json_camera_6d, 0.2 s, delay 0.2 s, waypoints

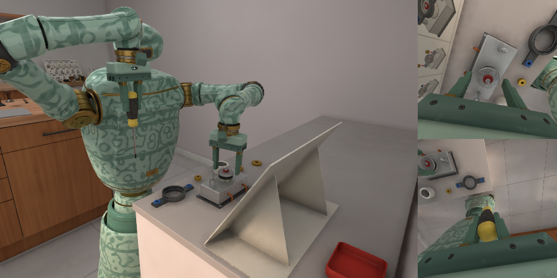R -219 -93 725, -3 94 33, -64 23 -73, 29. L 58 95 830, -3 95 32, -87 -18 46, 67. Base. Camera 447, 2 -95 -32
{"right": {"position": [-0.219, -0.093, 0.725], "rotation": [0.769, 0.236, -0.594, -0.638, 0.234, -0.733], "gripper": 0.029}, "left": {"position": [0.058, 0.095, 0.830], "rotation": [-0.498, 0.264, -0.826, -0.867, -0.181, 0.465], "gripper": 0.067}, "base": [0.000, 0.000, 0.000]}

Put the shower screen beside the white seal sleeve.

{"right": {"position": [-0.219, -0.094, 0.725], "rotation": [0.771, 0.228, -0.594, -0.636, 0.232, -0.736], "gripper": 0.019}, "left": {"position": [0.057, 0.102, 0.833], "rotation": [-0.498, 0.256, -0.829, -0.867, -0.178, 0.466], "gripper": 0.067}, "base": [0.000, 0.000, 0.001]}
